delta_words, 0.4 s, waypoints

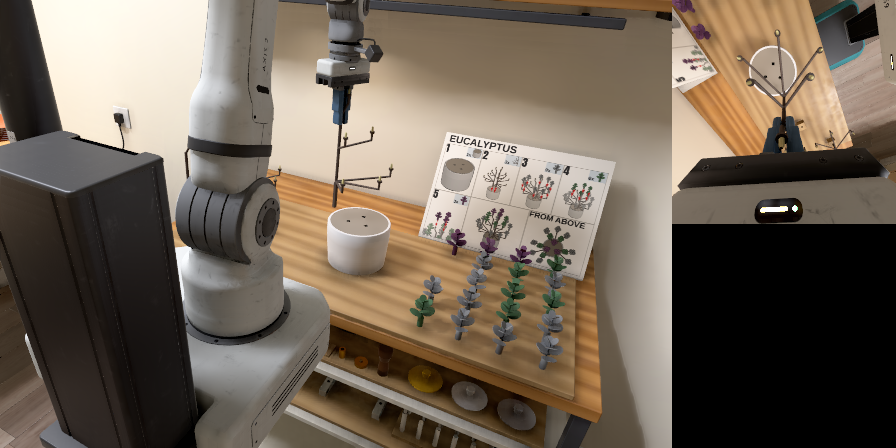R 24 257 954, -1 100 0, -73 -1 -68, 6. Base. Camera 1466, 3 48 88, 100 -5 0

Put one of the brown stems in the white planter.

R right 70 down 9 near 37 cw 8 tipright 1 close 6 B500500500
